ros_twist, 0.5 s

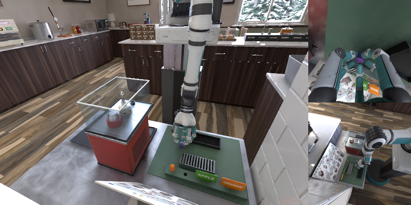R 465 126 32, 44 0 -90, 27 95 14, 28, tips 0 -22 146, 20 -6 145, 13 18 146, -13 17 146, -21 -6 145. Base. Camera 976 197 576, -79 -32 -53, -35 93 -4

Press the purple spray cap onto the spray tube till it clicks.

twist: {linear: {x: -0.001, y: -0.001, z: 0.055}, angular: {x: 0.00, y: 0.11, z: 0.00}}
gripper: {position: 0.041}
thumb: {thumb_x: 0.000, thumb_y: -0.004, thumb_z: 0.002}
index: {index_x: 0.007, index_y: -0.003, index_z: 0.002}
middle: {middle_x: 0.002, middle_y: 0.003, middle_z: 0.002}
ring: {ring_x: -0.001, ring_y: 0.003, ring_z: 0.000}
little: {little_x: -0.006, little_y: -0.002, little_z: 0.000}
cmd_vel: {linear: {x: 0.000, y: 0.000}, angular: {z: 0.000}}
